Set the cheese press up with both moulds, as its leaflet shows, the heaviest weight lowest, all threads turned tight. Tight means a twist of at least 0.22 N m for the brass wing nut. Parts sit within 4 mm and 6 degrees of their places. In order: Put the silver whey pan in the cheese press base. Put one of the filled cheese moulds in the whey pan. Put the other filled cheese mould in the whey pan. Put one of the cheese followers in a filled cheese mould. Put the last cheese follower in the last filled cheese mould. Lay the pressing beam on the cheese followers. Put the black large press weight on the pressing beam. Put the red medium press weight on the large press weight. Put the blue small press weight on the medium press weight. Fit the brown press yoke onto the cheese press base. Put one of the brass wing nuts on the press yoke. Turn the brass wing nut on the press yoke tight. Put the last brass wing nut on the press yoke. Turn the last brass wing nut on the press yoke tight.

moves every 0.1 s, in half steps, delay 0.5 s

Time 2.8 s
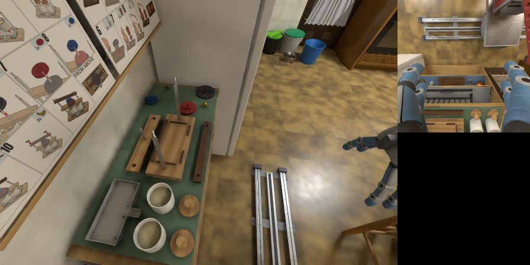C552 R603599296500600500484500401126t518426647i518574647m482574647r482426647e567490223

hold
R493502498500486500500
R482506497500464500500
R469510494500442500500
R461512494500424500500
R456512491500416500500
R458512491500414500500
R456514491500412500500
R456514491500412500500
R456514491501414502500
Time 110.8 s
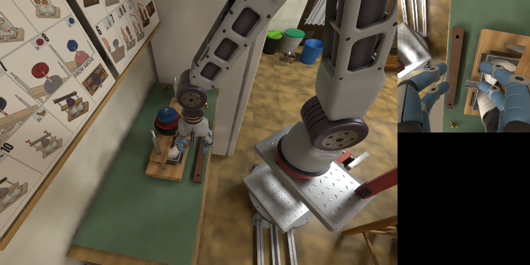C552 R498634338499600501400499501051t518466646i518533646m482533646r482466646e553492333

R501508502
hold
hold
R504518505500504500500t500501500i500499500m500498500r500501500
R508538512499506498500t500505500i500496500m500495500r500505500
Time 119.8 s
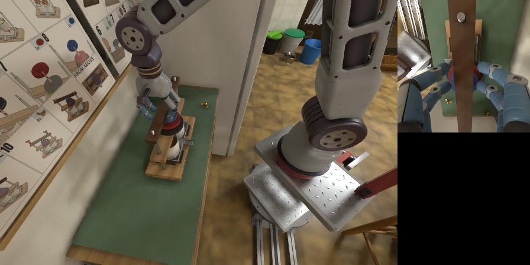C552 R471602349501600501401501517044t518470647i518530646m482530647r482470646e552493336

R577500562500460500500i500496500r500504500
R577522568500460500500t500503499i500498500m500497499
R569540568500460500500t500507498i500491498m500489497r500510498
R558554569502460499500t500499500i500499500m500500501r500501500
R552562569502460499500i500500501m500502501
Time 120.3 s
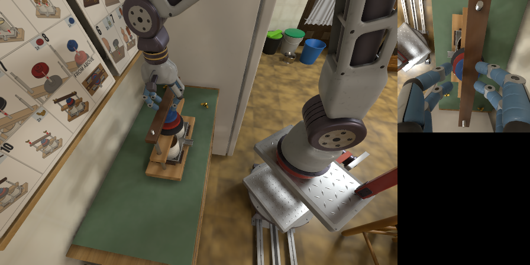C552 R477594355500600501400500504035t518476647i518526646m482525647r482473646e560490337

R542570569501460498500t500496501r500497501
R536572569502462499500
R531576568500464500500
R529578567500464500500
R524580566502464499500
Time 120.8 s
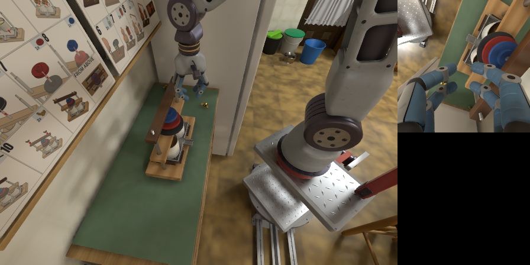C552 R496601373499600501405499467021t518482646i518519645m482517645r482481645e569488340

R522580564502464499500
R520582565502466499500
R518582566502466499500
R515578562502468499500
R514574558502470499500
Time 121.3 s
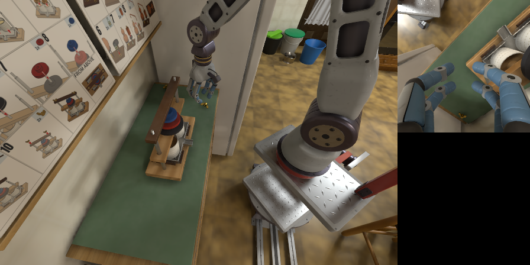C552 R505621392499600500423499437028t518478646i518522647m482522647r482478646e561492353

R513560546500476500500
R507542533500484500500
R502522516502492499500
hold
R500500500
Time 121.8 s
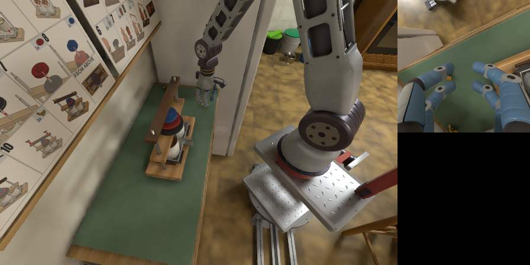C552 R511643410500600500447500415028t518478646i518522647m482522647r482478646e550503372

hold
R500502500
R499516502
R499530504
R501530504
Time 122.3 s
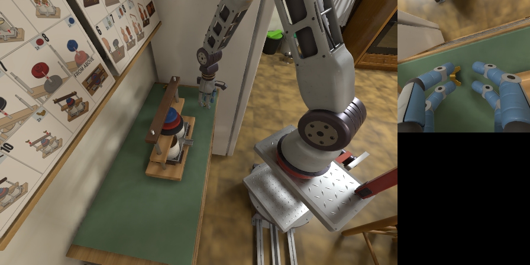C552 R512653417500600500459500409028t518478646i518522647m482522647r482478646e546510381

R501520502
R500512500
R500510500
R501510504498500501500r500498502
R504508507r500498503
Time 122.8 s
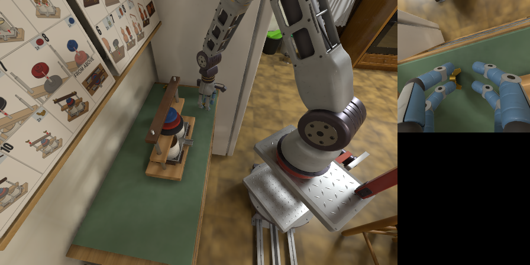C552 R512657418500600500459501409028t518478646i518522647m482522647r482478646e545512382

R505508509r500496503
R505508509r500494504
R505508509r500491505
R505508511r500488505
R505506511r500484506
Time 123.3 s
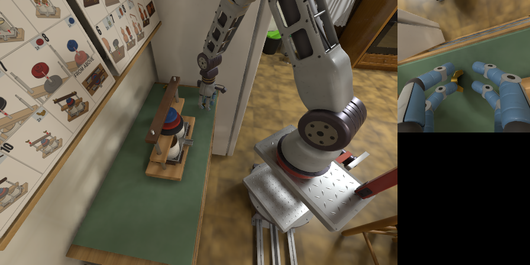C552 R513658419500600501458501409028t518478646i518522647m482522647r482481644e544513384

R503506512r500482506
R505504511r500480506
R505500509r500491502
R504484505r500504498
R499474502r500508498
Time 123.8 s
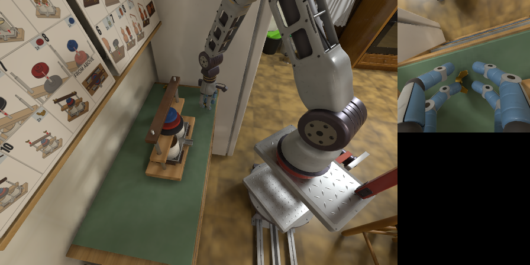C552 R514659421499600501459501409028t518478646i518522647m482522647r482488643e545514385

R488474518r500507498
R480482532
R486492525
hold
hold
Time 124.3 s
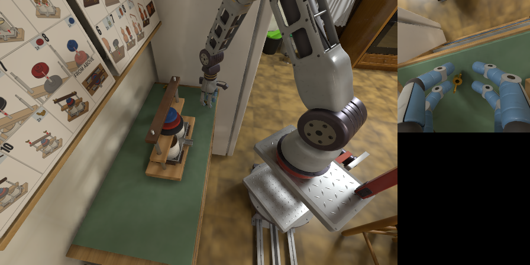C552 R515657424500600500458500409028t518478646i518522647m482522647r482473648e546514386

R500500500
R500500500500502500500t500501500i500498500m500498500r500502500
R499510502500520500500t500505500i500495500m500495500r500505500
R499520502500540500500i500495500r500505500
R499532502500548500500t500505500i500495500m500495500r500505500
R501536502500544500500t500505500i500495500m500495500r500505500
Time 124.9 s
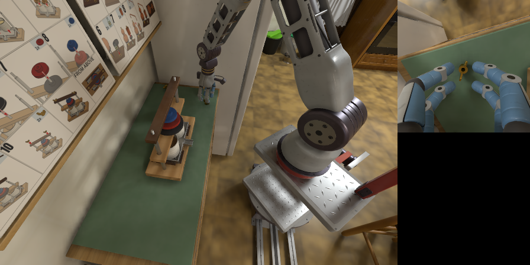C552 R512654428500600500458500409028t518478646i518522647m482522647r482478647e547513386

R500524500500526500500t500505500i500495500m500495500r500505500
Rt500505500i500495500m500495500r500506500
Rt500505500i500495500m500495500r500506500
Rt500505500i500495500m500495500r500506500
Rt500505500i500495500m500495500r500506500
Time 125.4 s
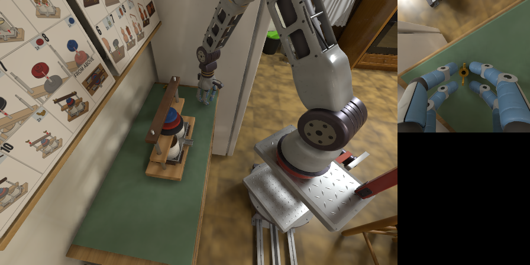C552 R512659429500600500435500424017t518484646i518517647m482516647r482483647e545516388

Rt500505500i500494500m500495500r500506500
Rt500506497i500489495m500490495r500511495
Rt500519489i500471482m500471482r500529482
Rt500530479i500458466m500458467r500542466
Rt500533476i500456463m500456463r500544462
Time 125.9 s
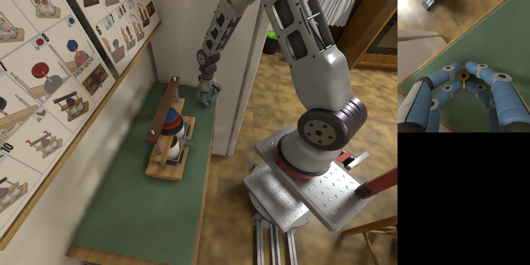C552 R512660428500600500429500429002t518492647i518510647m482509647r482491647e544518390

Rt500532477
Rr500543464
hold
hold
R495480495500492500500
R490454488500482500500
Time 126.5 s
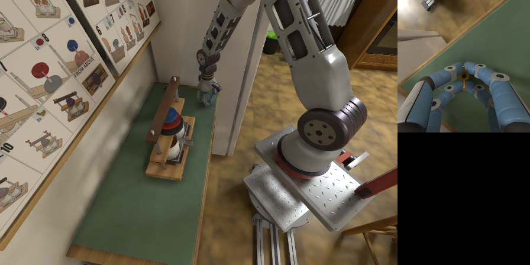C552 R512661428500600500429500429000t518494646i518507646m482507646r482494646e544518390

R486430479500470500500
R480414474500462500500
R477404471500458500500
R477400469498456501500
R474400468498454501500
R474400468500454500500
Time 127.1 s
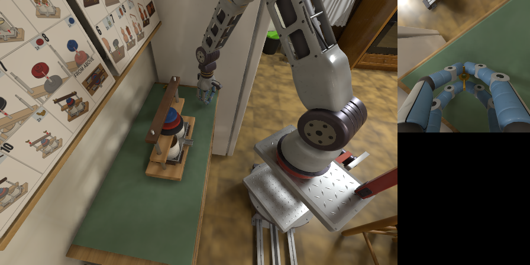C552 R511656427500600500434500425000t518494646i518507646m482507646r482494646e545515387

R472402466500454500500
R470402465500452500500
R467406463500452500500
R464408460499450498500
R457414456498448499500
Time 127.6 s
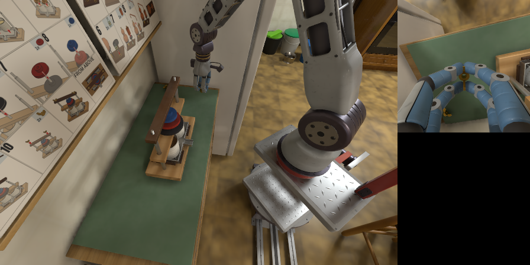C552 R505630419499600500468500405000t518494646i518507646m482507646r482494646e553501371

R449422450498448501500
R441444446500448500500
R435466443500452500500
R444486453500462500500
R459498466500474500500
